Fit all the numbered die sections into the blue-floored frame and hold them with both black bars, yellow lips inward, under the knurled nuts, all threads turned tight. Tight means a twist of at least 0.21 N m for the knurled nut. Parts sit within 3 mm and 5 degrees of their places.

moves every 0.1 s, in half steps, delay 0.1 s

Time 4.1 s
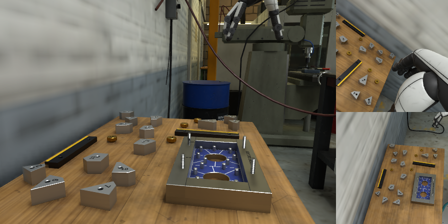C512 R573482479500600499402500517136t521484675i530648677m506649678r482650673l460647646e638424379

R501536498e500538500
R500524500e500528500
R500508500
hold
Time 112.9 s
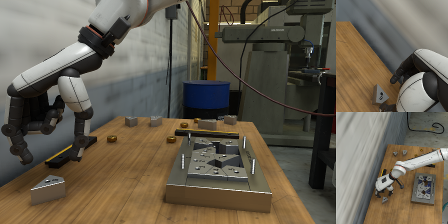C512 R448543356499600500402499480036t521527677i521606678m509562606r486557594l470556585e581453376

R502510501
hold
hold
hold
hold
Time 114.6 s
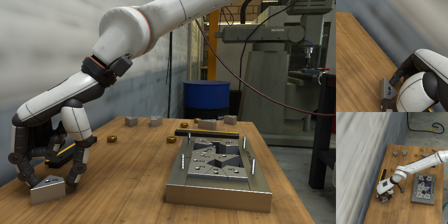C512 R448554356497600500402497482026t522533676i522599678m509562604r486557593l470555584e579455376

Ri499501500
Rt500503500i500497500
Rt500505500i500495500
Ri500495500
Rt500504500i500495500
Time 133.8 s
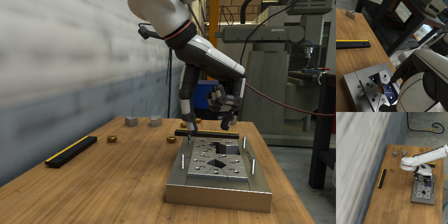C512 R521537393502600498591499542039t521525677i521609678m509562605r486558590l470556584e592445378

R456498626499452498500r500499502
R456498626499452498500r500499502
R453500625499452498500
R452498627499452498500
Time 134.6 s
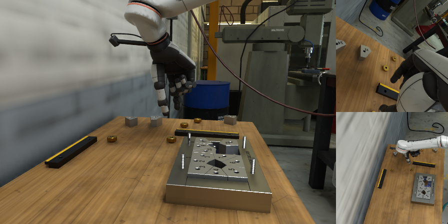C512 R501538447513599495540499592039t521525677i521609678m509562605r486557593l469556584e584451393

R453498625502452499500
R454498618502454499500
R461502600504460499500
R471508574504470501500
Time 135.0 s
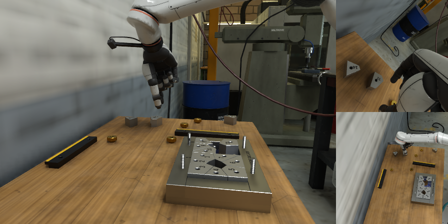C512 R491538474518598499506500600039t521525677i521609678m509562605r486557593l469556584e580457402

R483524544503482503500
R493536521503492503500
R497536505
R500524500
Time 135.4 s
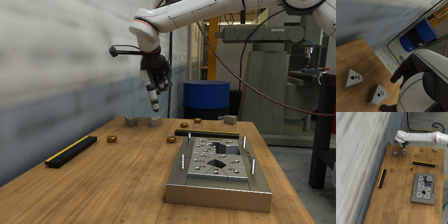C512 R488544482519598501495500600039t521525677i521609678m509562605r486557593l469556584e577461407

R502512499
hold
hold
hold
hold
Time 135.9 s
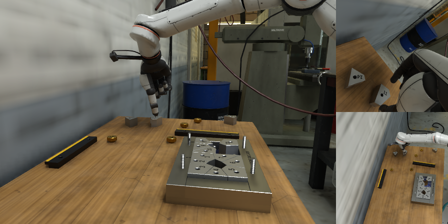C512 R488546483518598502495499600039t521525677i521609678m509562605r486557593l469556584e577462407

hold
R501498498
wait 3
R501506498
R503516497502500501500
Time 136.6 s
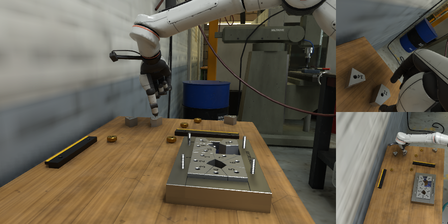C512 R488546482518598502495499600039t521525677i521609678m509562605r486557593l469556584e577461407

R504526499
R504526499
R502522499500502500500
R501518498
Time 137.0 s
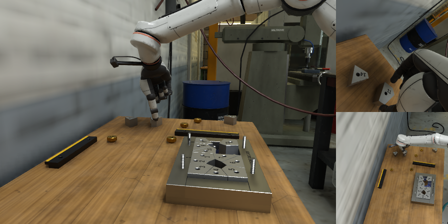C512 R488551482517598503495497600039t521525677i521609678m509562605r486557593l469556584e577462407

hold
R502502499
hold
R502498499
Rt500504500i500497500
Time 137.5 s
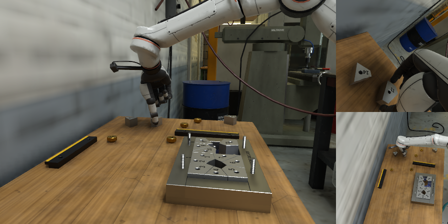C512 R488554482517598503496498600039t521525677i521609678m509562605r486557593l469556584e576463407

Rt500506500i500495500
Ri500495500
Rt500505500i500495500
Rt500505500i500495500
Rt500499500i500495500
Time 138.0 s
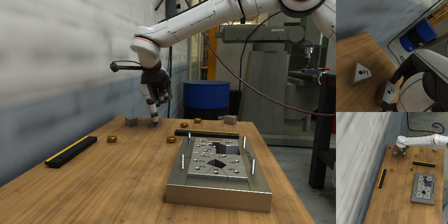C512 R488554482517598503496498600031t521530677i521603678m509562605r486557593l469556584e576463407

Rt501504499
Rt502514497i502487497m500500497r500500497l501500497
Rt502524495i503478495m500499495r500500496
Rt502526494i503476494r500500496l501501496
Rt502526494i503476494m500500495r500500496l501501496
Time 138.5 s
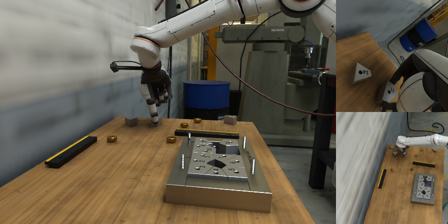C512 R488554482517598503496498600028t521532676i522600678m509561601r486557590l470556582e576463407

R502496499m500500495r500500496
R502494499r500501496l500501497
R502484499m500500496r499501496l500501497
R502470499i503475494m500500496r499501496l500501497
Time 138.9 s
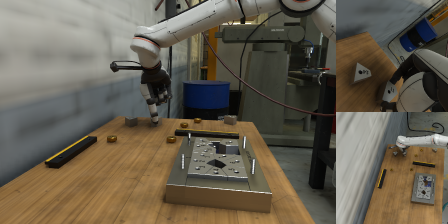C512 R488554482518598503496498600027t521533676i522600678m509561596r486558585l470558577e576463407

R505446495501498502500
R508426485500494500500m500501496r500501497l500501497
R518422460500486500500
R530434434500478500500
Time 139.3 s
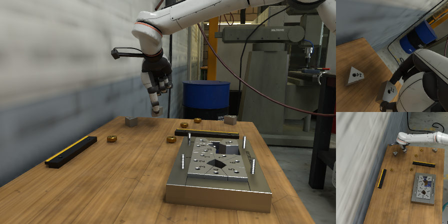C512 R489542480517598504492497600028t521533677i522600678m509562591r486559581l469559574e579459405

R542458412500468500500m500502499r499502499
R549476397499462498500
R552490388498460499500
R553496384498460499500
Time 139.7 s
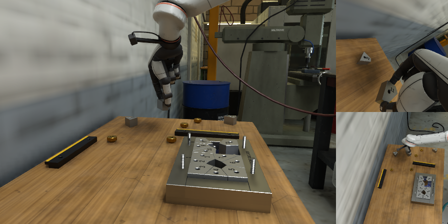C512 R498534460516598508467497594029t521532677i522600678m509564589r485560580l469559573e596444395

R554498386498460499500
R554498386498458499500
R555498381498456499500
R555498381496456499500
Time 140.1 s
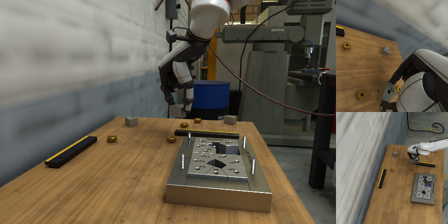C512 R509534435512598514439497579029t521532677i522600678m509564589r485560580l469559573e619434385

R555498381496458499500
R555498383496458499500
R553498384495458497500
R553498384495456497500
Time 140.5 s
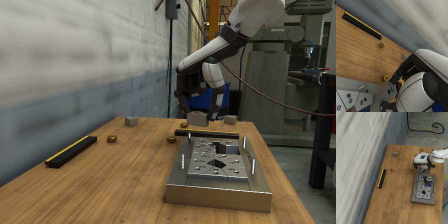C512 R520534408507598517416497554029t521532677i522600678m509564589r485560580l469559573e641432381

R549498393495460497500
R543498407495466497500
R530504434495476497500
R516514460495486497500
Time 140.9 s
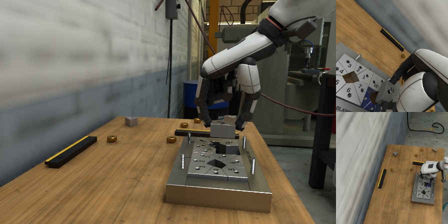C512 R530534386503598519404497529029t521532677i522600678m509564589r485560580l469559573e657434383

R505518482495494497500
R501516496
R498508501
hold
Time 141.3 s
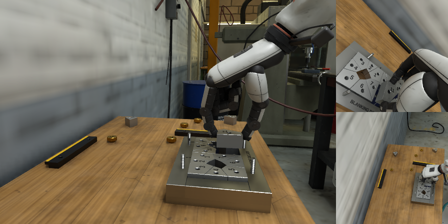C512 R532539383503598517403499524029t521532677i522600678m509564589r485560580l469559573e658435384

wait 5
R501498502
hold
R501496502
R501496502
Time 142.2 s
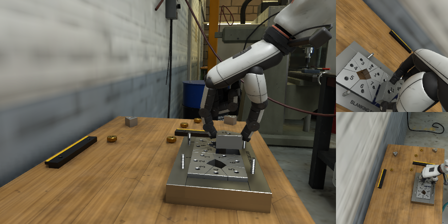C512 R531539383504599517403499525029t521532677i522600678m509564589r485560580l469559573e658434384

hold
hold
R502502501501500502500
R505508503
R507508502502500501500
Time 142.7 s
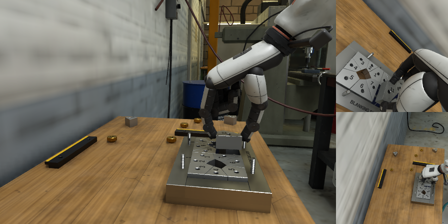C512 R532540383503599517403499525029t521532677i522600678m509564589r485560580l469559573e658434384

R504508501502500501500
R502508499
R498508501
R496506499t503526494r500501499
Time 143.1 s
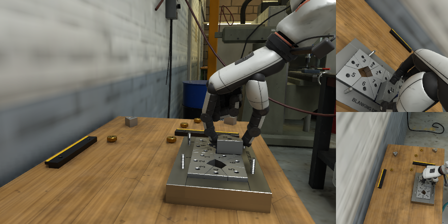C512 R532542383502598518403498525029t521532677i522600678m509564589r485560580l469559573e657434384

R498506499
R499504498
R500504500
R501504502
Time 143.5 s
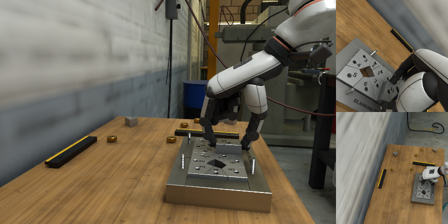C512 R532544383502598518403498525029t522532677i522600678m509564589r486561580l469559573e656434384

R502502501
hold
hold
Rt502524494i502477494
R500498500t501512498i501489498
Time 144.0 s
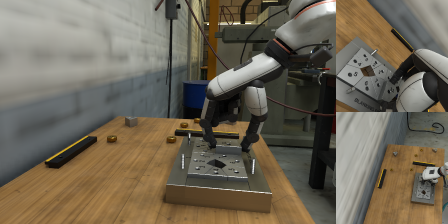C512 R532545383502598518403498525029t522533677i522600678m509564589r486561580l469559573e655434384

Rt500499500i501500500
R501496502i501501500
R501492502t500499500i500501500
R502486501t500498500i500502500m500500501r500500501l500500501
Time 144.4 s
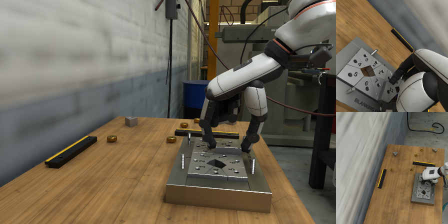C512 R531545383502598518403498524031t522531677i523601678m509564589r486561580l469559573e655434384

R501480502t499494500i499506500m500499507r500498506l500500504
R493470512500496500500m500499508r500498505l500499505
R483468528500492500500m500500508r500498509l501497508
R466478551502486499500t500499500m499499508
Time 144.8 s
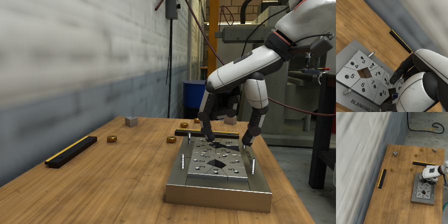C512 R531540384502598518403497523037t522526677i522606678m509563595r486559584l469559576e657434384

R453490571504480499500m499499507r500499507l501499503
R450498576504480499500m500499505r500500503l501500502
R454498573504480501500r500500503l501500502
R456498572505480503500m500500502
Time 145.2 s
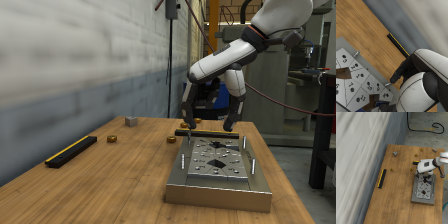C512 R522537397501598520401499510038t522525677i522607678m509562604r486558592l469556582e651433380

R455498570505482503500m500500501r500499501l500499502
R455498570505482503500
R458498567505482503500
R457498570505482503500
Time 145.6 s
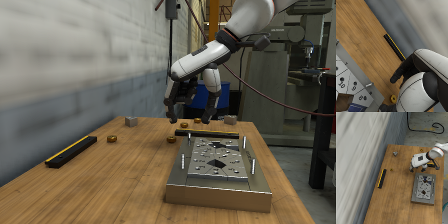C512 R511537413498598522400499495038t522525677i522607678m509562605r486557594l469555584e638432381

R454500573505480503500l501500500
R451500578505478503500
R443498588505476503500
R436498599505472503500
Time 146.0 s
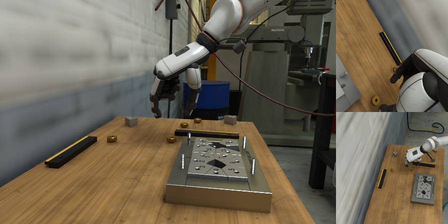C512 R501537429493597524402498479038t522525677i522607678m509562605r486557594l470555585e625433387

R433498603505470503500
R433498603505470505500
R433498603505472505500
R434498601505472505500
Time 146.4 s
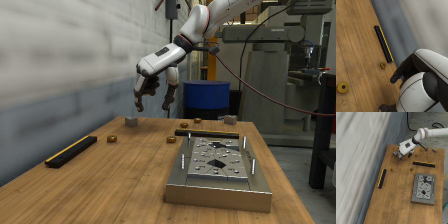C512 R486537451487596525409498458038t522525677i522607678m509562605r486557594l470555585e606440401

R440498593504474505500
R448498583504478505500
R455502570504480505500
R463510556504484505500
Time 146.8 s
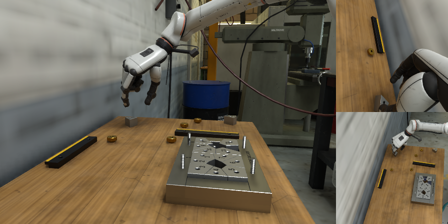C512 R472537472480595524420498441038t522525677i522607678m509562605r486557594l470555585e590456418

R477524537503492503500
R492538515502496501500
R498536501
R501524498
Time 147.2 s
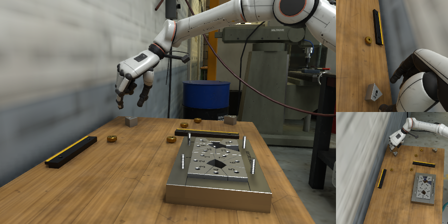C512 R466543481476594523425497434038t522525677i522607678m509562605r486557594l470555585e583467426

R501510498
R501502498
hold
hold
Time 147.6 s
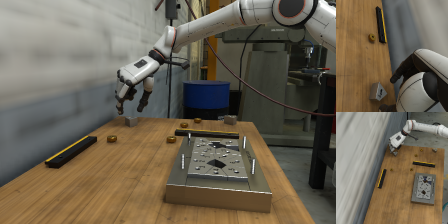C512 R466547481476594524425497434038t522525677i522607678m509562605r486557594l470555585e583468426

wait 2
R503498497
hold
R503498497
hold
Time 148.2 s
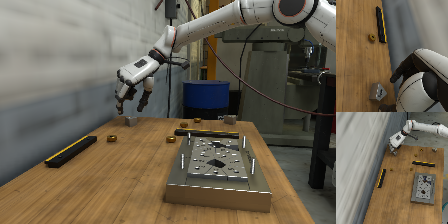C512 R466547480476594524425497434038t522525677i522607678m509562605r486557594l470555585e583467426

hold
R504506499501502502500t500502500i500498500
R504516499t500506500i500494500
R504522499
R504526499t500501500i500499500
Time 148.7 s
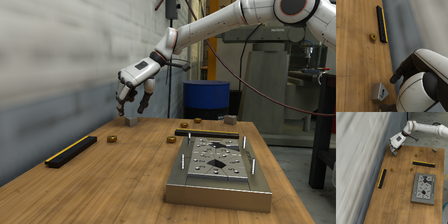C512 R467549480475594524424497435035t522527677i522605678m509562605r486557594l470555585e583467425

R504522499500502500500t500506499i500494499m500500499r500500499l500500499
R502516499t500502500i500498500m499500500r500501500l500501500
R501506498t500504499i500495499m500500499r500500499
Rt501509498i501490498m500500496r500501496l500501497
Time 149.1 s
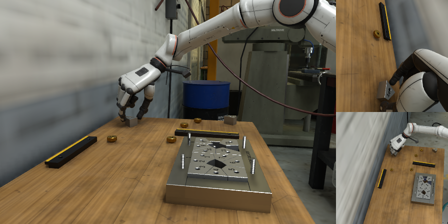C512 R467554480476594524424497435026t522533676i522600678m509562605r486557593l470555584e583467426

Rt500499500i499500500m500500501r500500501l500499500
Ri499504501r500500501
Rt499498501i499502501m500500503
Rt500508499i501491499m500500498r500500498l501501498
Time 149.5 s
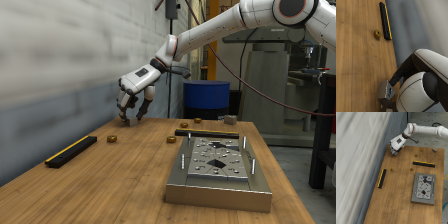C512 R467554480476594524424497435025t522534676i522599678m509562605r486557593l469555584e583467426

Rt500501500i500498500m500500501r500500501l501501500
Rt500504500i500496500m500500501r500500501
Rt500501500r500500501
Rt501509499i501490498m500500497r500501497l500500498
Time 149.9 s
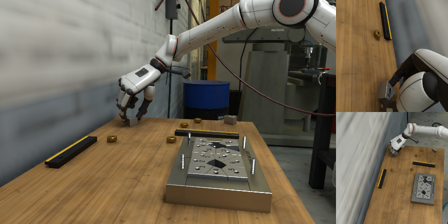C512 R467554480476594524424497435019t522538676i522595678m509561605r486557594l470556584e583467426

Rt501515497i502485496m500499495r500500496l501500496
Rt501513497i501487496r500500496
Rt501514496i501486496m500500495r500500496l501501496
Rt501515496m500500495r500500496l501501497
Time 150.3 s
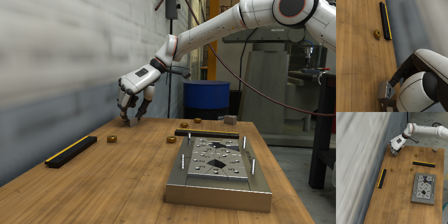C512 R467554480476594524424497435016t522540676i522592677m509561601r486557589l470556580e583467426

Ri502486496r500501496l500501497
Ri502485496m500500496r500501496l500501497
Rm500500496r499501496l500501497
Rt501516496m500500496r499501496l500501497
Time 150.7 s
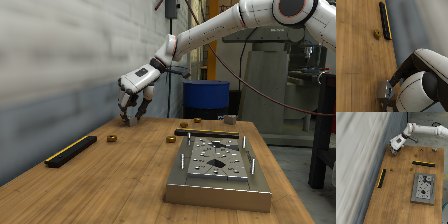C512 R467554480476594524424497435016t522540676i522592677m509561596r486558585l470557577e583467426

Ri502484496m500501497r499501497l500501497
R502494499m500501497r500501497
R502484499
R501468498m500502498r500502499l500501499
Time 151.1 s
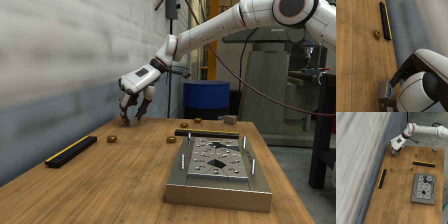C512 R467554480476594524424497435016t521540676i521592678m509562590r486559580l469559573e583467426

R506444492500504500500
R512426484500510500500
R524426466500522500500
R534438451500536500500
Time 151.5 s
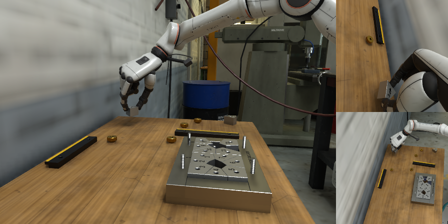C512 R468542479477594526420497440017t521540676i521592678m509564589r486560580l469560572e586462423

R540460443500542500500
R541480445500542500500
R539492446502542499500
R537492446502542499500
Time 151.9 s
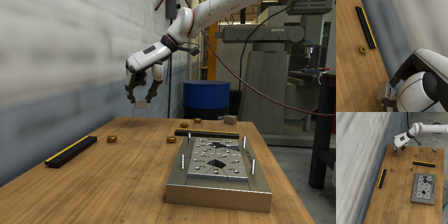C512 R477535467486594531405497468017t521540676i521592678m509564589r486560580l469560572e598447408

R531492454501534498500
R527496462499528498500
R526498466500526500500
R526498466502528499500
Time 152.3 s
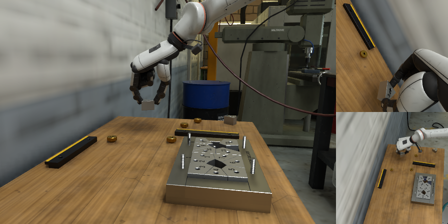C512 R484534458495594534400497493017t521540676i521592678m509564589r486560580l469560572e607440398

R524496466501528498500
R524498466499526498500
R528498465499528498500
R528498465501528498500
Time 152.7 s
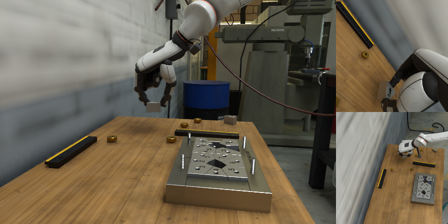C512 R490534451502594534401497514017t521540676i521592678m509564589r486560580l469560572e612437392

R526496466501528498500
R526496466501530498500
R532498458501536498500
R544498442501550498500
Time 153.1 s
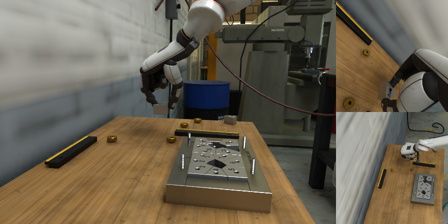C512 R496534443510594533407497536017t521540676i521592678m509564589r486560580l469560572e616435388

R557498428499564498500
R563496420501572498500
R565498420501574496500
R568500415498576494500
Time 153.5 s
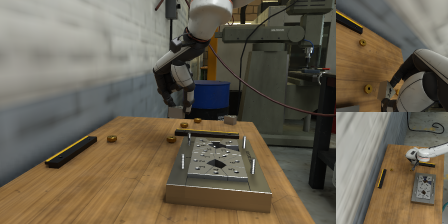C512 R509534426522594525435496576017t521540676i521592678m509564589r486560580l469560572e617435383

R568500415498576494500
R565500420498572494500
R558502430498562492500
R541512452496544493500t500517496r499501499
